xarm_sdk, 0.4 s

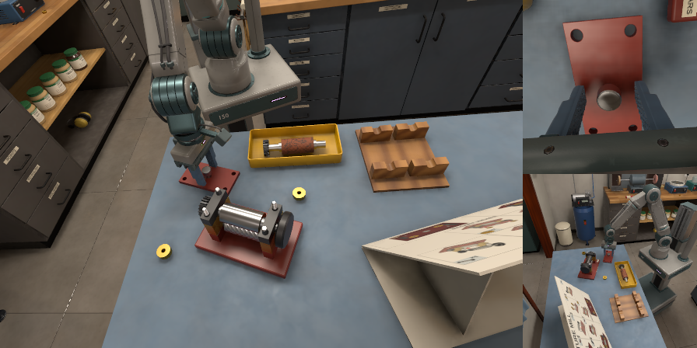R 465 -165 29, 1 -1 -100, 76 -65 1, 50. Camera 947 -120 548, -62 11 -77, 32 94 -12
arm.set_servo_cartesian([465.3, -165.2, 28.9, 179.4, 0.1, 49.7])
arm.set_gripper_position(390)

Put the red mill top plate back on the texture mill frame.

arm.set_servo_cartesian([465.2, -165.1, 28.9, 179.3, 0.1, 49.6])
arm.set_gripper_position(127)
